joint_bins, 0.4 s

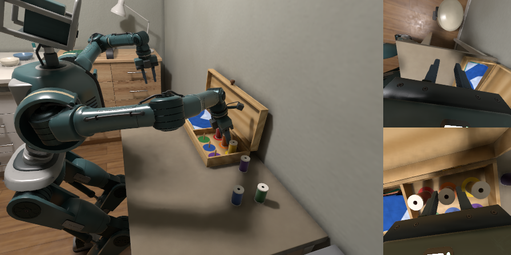R joints 102 22 -111 70 -89 66 -131, 634 -132 846, 34 0 -94, 1 -100 1, 42. L joints 131 70 -110 121 104 -93 -41, 386 301 968, 17 0 -98, 98 0 17, 36. Torso joints 264. Base. Camera 230 -833 1354, 29 81 -51, 95 -30 5

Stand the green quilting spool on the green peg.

132 129 129 130 130 132 128 98 128 128 128 128 128 128 128 84 128 128 128 128
